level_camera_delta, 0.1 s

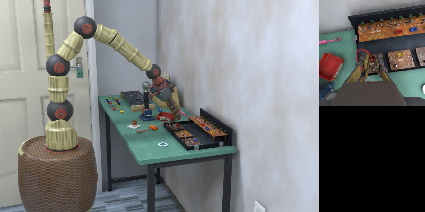R 98 620 2005, 47 88 11, 20 1 -98, 19. Base. Camera 707, 0 27 96, 100 0 0

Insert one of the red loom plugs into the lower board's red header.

R496514500500500500481 B500500500
